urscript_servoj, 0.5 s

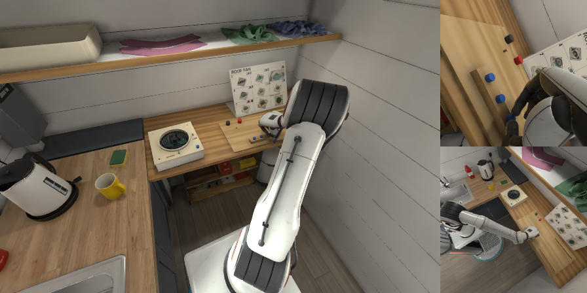R joints 47 31 102 66 31 -141, 591 -436 34, 15 -35 -92, 96 27 6, 1, tips 24 49 154, 26 81 156, 9 62 101, -14 57 91, -30 56 82. Torso joints 558. Camera 15 123 725, 63 -27 -73, -40 -92 0
servoj([0.8278, 0.5470, 1.7812, 1.1560, 0.5453, -2.4661])
rq_move(254)
set_thumb([0.024, 0.049, 0.154])
set_index([0.026, 0.081, 0.156])
set_middle([0.009, 0.062, 0.101])
set_ring([-0.014, 0.057, 0.091])
set_little([-0.030, 0.056, 0.082])
set_torso([0.558])

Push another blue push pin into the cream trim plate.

servoj([0.7713, 0.4039, 1.8646, 1.0406, 0.5766, -2.3593])
rq_move(255)
set_thumb([0.025, 0.060, 0.150])
set_index([0.028, 0.072, 0.151])
set_middle([0.009, 0.062, 0.093])
set_ring([-0.015, 0.058, 0.083])
set_little([-0.030, 0.058, 0.075])
